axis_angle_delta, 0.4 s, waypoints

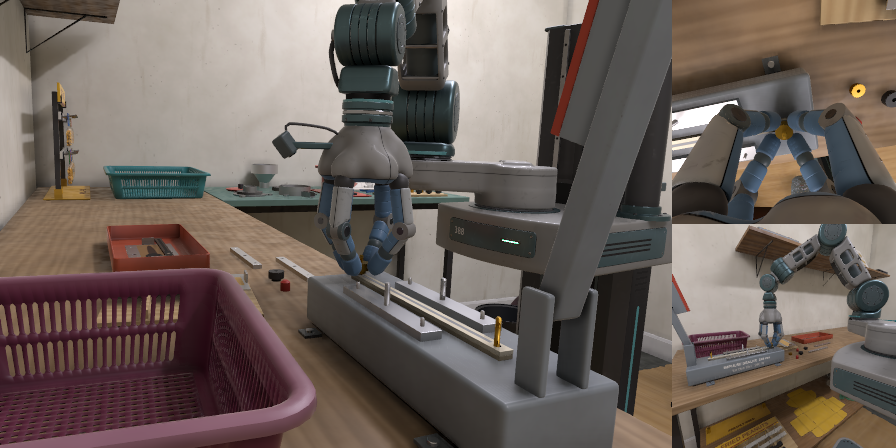R 482 125 87, 0 0 -100, -91 -41 0, 18, tips 0 -18 158, 19 0 157, 0 19 157, -19 0 157. Camera 871 664 230, -54 -83 -15, -84 54 3

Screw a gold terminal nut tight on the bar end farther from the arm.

position: 0.0 0.0 0.0; rotation: 0.00 0.00 -1.00 29.0; gripper: 0.0; thumb: 0.0 0.8 -0.3; index: -1.0 0.0 -0.4; middle: 0.0 -1.1 -0.5; ring: 1.0 0.0 -0.4
